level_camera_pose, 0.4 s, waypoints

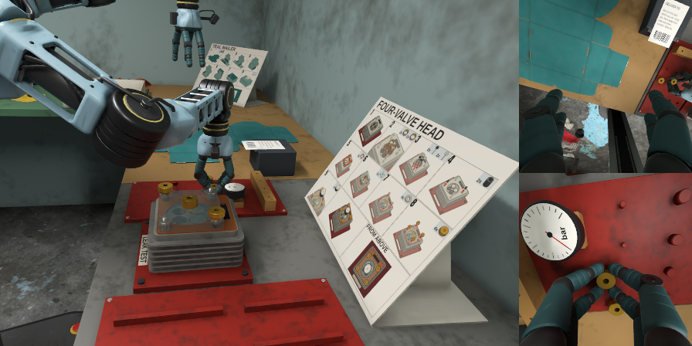R -85 385 830, 0 100 0, -99 0 -11, 5, tips 18 -9 131, 19 11 131, -19 11 131, -19 -10 131. L -198 123 1112, 0 100 0, 48 0 -88, 112, tips 19 66 131, 19 -66 131, -19 -66 131, -19 66 131. Base. Camera 1213, 3 38 92, 100 -7 0
R479596457500600500401500489005t500500500i500500500m500500500r500500500 L451531528500600500548500412112t500500500i500500500m500500500r500500500 B500500500

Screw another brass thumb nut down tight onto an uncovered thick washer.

R479596457500600500401500489000t500504499i500495498m500494498r500506498
